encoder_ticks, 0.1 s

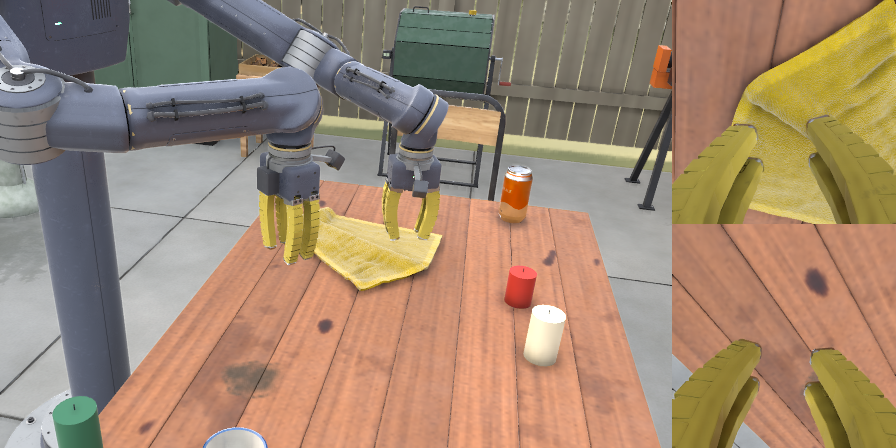R joints 68 27 -77 83 -145 110 -45, 647 -146 884, -1 0 -100, 90 -44 -1, 36. L joints 62 12 -62 49 90 -107 9, 741 147 813, -1 0 -100, -83 -56 1, 37. Camera 1113 -926 1370, -40 81 -44, 89 46 4
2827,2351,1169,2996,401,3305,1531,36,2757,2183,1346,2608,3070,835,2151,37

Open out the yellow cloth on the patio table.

2833,2274,1143,2900,415,3257,1545,35,2763,2196,1356,2568,3064,853,1991,35
